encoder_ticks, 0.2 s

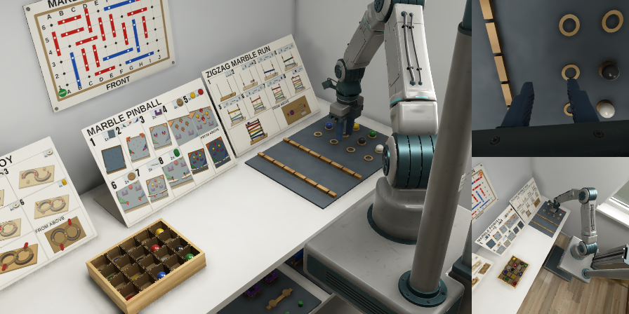R joints 47 47 12 100 -15 34 -26, 476 -319 841, 0 1 -100, 0 -100 -1, 38. Torso joints 552. Base. Camera -375 842 1741, 63 -53 -57, -67 -74 -6
2582,2585,2189,3190,1873,2437,1755,38,552,0,0,2048

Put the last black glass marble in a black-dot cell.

2630,2622,2193,3111,1872,2479,1699,38,552,0,0,2048
